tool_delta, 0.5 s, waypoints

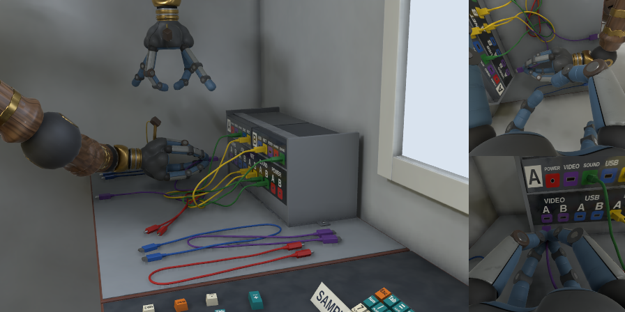R -103 342 1403, 94 11 31, 12 75 -64, 1, tips 0 -9 179, 12 0 178, 1 11 180, -12 0 179. L -173 130 1329, 0 100 0, -63 -1 -78, 27, tips 0 23 162, 144 0 159, 0 -23 163, -144 0 160. Base. Camera 1209, -1 23 97, 100 3 0

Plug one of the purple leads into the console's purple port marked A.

R502496531494499500499t500511493i487500492m499482489r514500491 L500500500500500500501t500500500i502500498m500500500r497500497 B500500500
